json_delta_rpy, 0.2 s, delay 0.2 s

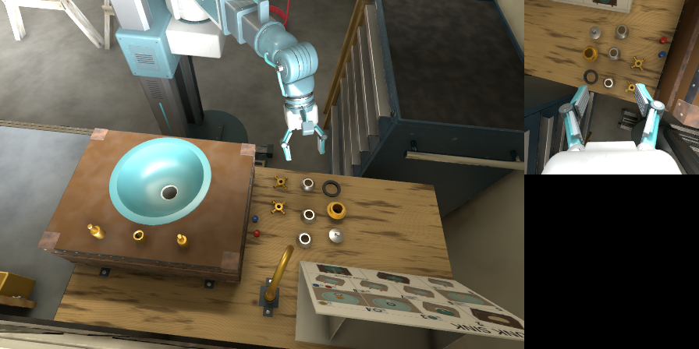R 445 -535 197, 23 -37 -90, -96 -26 -14, 74. Camera 362 -970 823, -3 49 -87, 99 11 3

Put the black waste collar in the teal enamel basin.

{"arm": {"position": {"x": 32.1, "y": 0.6, "z": -31.9}, "rotation": {"roll": -1.7, "pitch": 2.2, "yaw": 4.9}}}
